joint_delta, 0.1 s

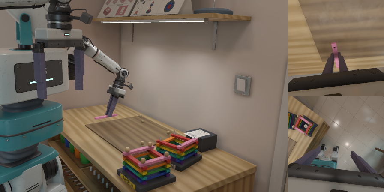R joints 137 31 -100 101 -47 98 -110, 356 -110 405, 0 0 -100, 0 -100 0, 128. L joints 61 130 -106 86 -61 75 10, -21 626 85, -15 -31 -94, 91 -41 -1, 17. Torso joints 385. Base. Camera 925 -667 572, -47 85 -23, 87 49 3

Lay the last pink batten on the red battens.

L480487571550503518592483
